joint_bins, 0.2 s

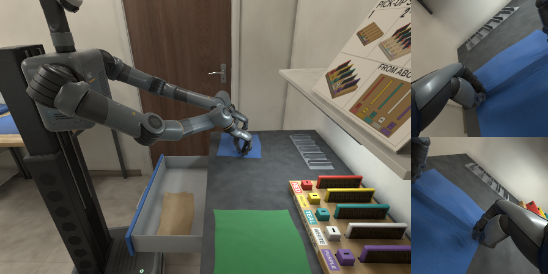R joints 53 2 -54 47 11 -62 70, 701 30 822, 0 1 -100, 99 -17 0, 0, tips 17 33 123, 24 48 124, 6 50 124, -13 48 121. L joints 47 35 -52 60 44 -43 27, 739 223 821, 0 -1 -100, -99 16 0, 0, tips 17 -37 122, 24 -51 124, 6 -47 124, -13 -48 121. Torso joints 689. Base. Camera 445 -892 1379, 8 89 -45, 99 -11 -5

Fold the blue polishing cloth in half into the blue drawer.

129 130 131 136 129 121 125 0 128 128 128 128 128 128 128 127 128 128 128 128 129 131 130 135 129 122 129 0 128 128 128 128 129 128 128 128 128 128 128 128 128 128 128 128
